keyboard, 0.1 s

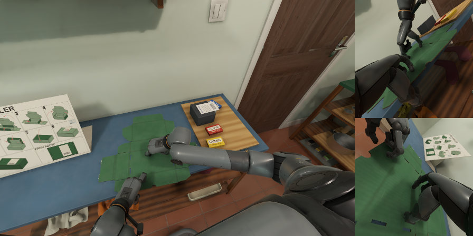R -97 649 372, -3 96 29, -100 -4 0, 45, tips 16 4 122, 27 87 123, 6 44 75, -13 40 67. L -162 675 216, 5 94 34, -15 34 -93, 28, tips 18 -16 108, 27 -77 108, 6 -44 75, -13 -40 67. Base. Camera 1448, 0 73 68, 100 0 0

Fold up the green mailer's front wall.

R> thumb 1 1 0 L> r1 w1
